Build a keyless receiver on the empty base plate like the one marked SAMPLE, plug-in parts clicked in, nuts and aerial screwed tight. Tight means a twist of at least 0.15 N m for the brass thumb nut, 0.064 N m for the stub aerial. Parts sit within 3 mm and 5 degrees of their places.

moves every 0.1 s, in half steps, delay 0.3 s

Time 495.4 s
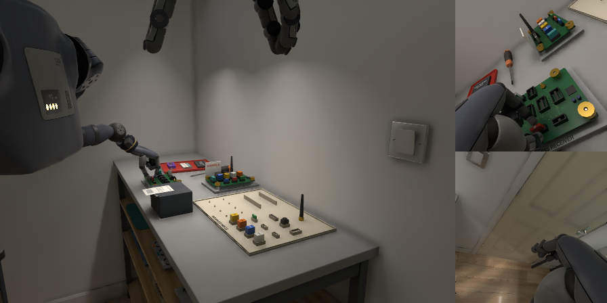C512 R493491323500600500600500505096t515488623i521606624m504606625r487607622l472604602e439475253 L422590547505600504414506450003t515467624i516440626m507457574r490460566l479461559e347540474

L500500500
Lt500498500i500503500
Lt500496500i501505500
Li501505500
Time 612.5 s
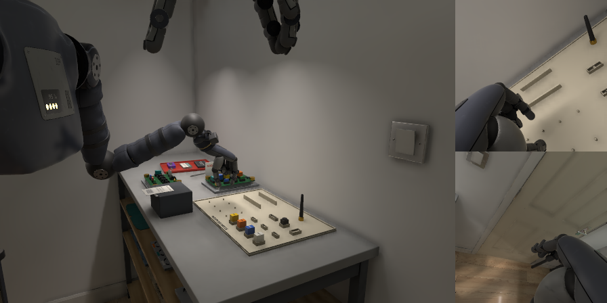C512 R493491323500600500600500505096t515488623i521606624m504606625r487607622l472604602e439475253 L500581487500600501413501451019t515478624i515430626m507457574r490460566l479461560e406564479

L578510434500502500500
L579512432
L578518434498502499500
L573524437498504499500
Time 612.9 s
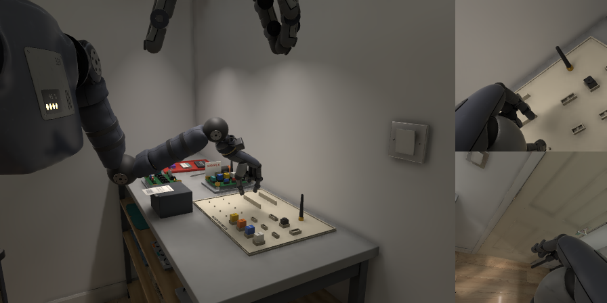C512 R493491323500600500600500505096t515488623i521606624m504606625r487607622l472604602e439475253 L516582474500600501412500453019t515478624i515430626m507457574r490460566l479461560e420565473

L555528451e542488474
L536528469e524492488
L515518486
L502506497
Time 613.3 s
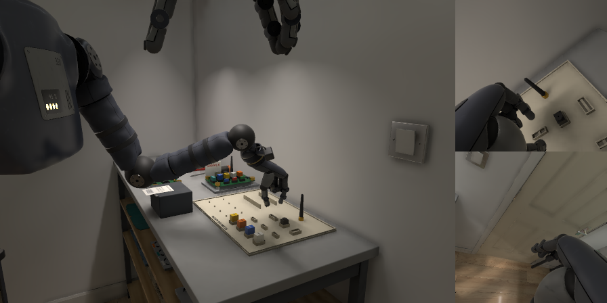C512 R493491323500600500600500505096t515488623i521606624m504606625r487607622l472604602e439475253 L533586459500600500411500455019t515478624i515430626m507457574r490460566l479461560e436563463

hold
hold
L500518503
L500534503
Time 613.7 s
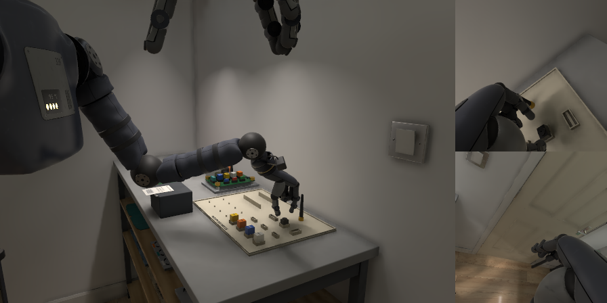C512 R493491323500600500600500505096t515488623i521606624m504606625r487607622l472604602e439475253 L538590455500600500411500455019t515478624i515430626m507457574r490460566l479461560e439562461

L499532502
L500522500
hold
L498502499
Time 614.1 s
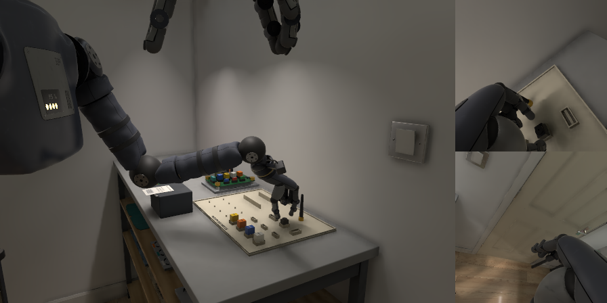C512 R493491323500600500600500505096t515488623i521606624m504606625r487607622l472604602e439475253 L538595455500600500411500455019t515478624i515430626m507457574r490460566l479461560e438563461

hold
Lt500495500i500506500
hold
Li500506499
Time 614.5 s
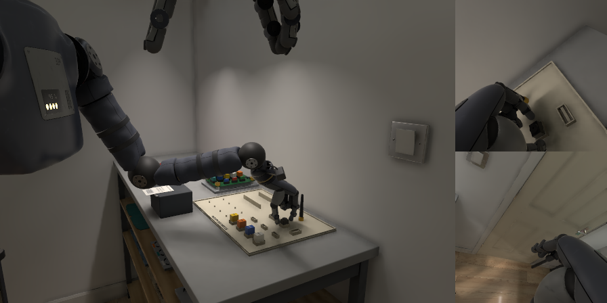C512 R493491323500600500600500505096t515488623i521606624m504606625r487607622l472604602e439475253 L538597455500600500411500455019t515478624i515430626m507457574r490460566l479461560e438563460

Lt499496500i500506499
Li500505500
Lt500497500
Lt500496500i500498500
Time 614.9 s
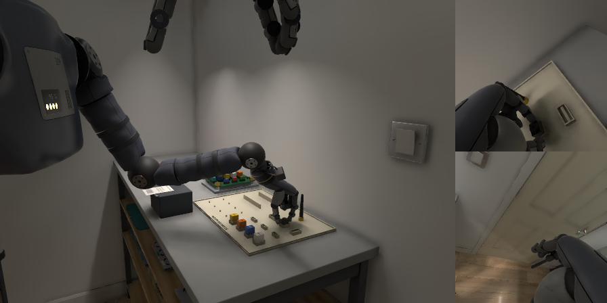C512 R493491323500600500600500505096t515488623i521606624m504606625r487607622l472604602e439475253 L538597455500600500411500455012t515473624i515435626m507457574r490460566l479461560e438563460

hold
Lt501496499i501507498
Lt502485495i504522493m500500498r500500498l500500498
Lt503473489i505531487m500500497r500500497l500500497
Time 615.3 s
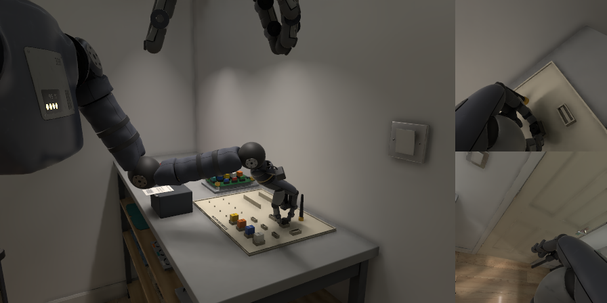C512 R493491323500600500600500505096t515488623i521606624m504606625r487607622l472604602e439475253 L538597455500600500411500455008t515469624i515437626m507457574r490460566l479461560e438563460

Lt504468485i506532484m500500497l501500497
Lm500500497r500500497l501500497
Lt504469486m500500497r500500497
Lm500500497r500500497l500500498
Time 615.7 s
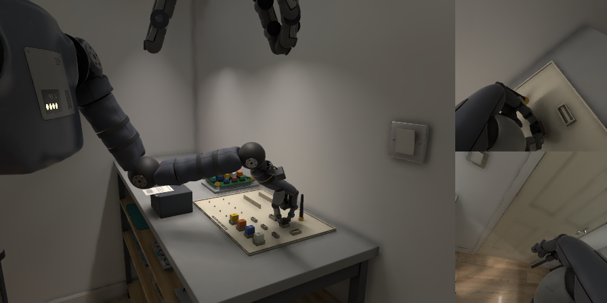C512 R493491323500600500600500505096t515488623i521606624m504606625r487607622l472604602e439475253 L538597456500600500411500455004t515468624i517440625m507457572r490460564l479461558e438563460

Li506532484m500500497r500500497l500500498
hold
L499490502m500500497r500499497l500499498
L496472505
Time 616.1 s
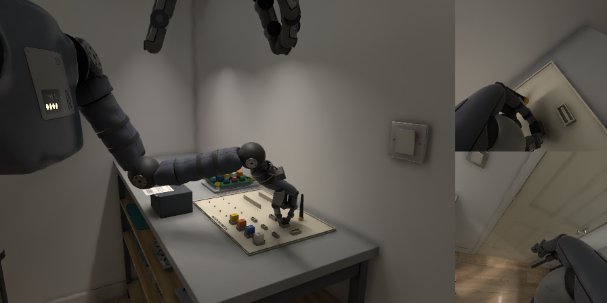C512 R493491323500600500600500505096t515488623i521606624m504606625r487607622l472604602e439475253 L538597455500600500411500455004t515467624i516440625m507456569r491460561l479461555e438563460

L484460518m500500497l500499498
L461456541m500499498r499499499
L441462561
L434472571
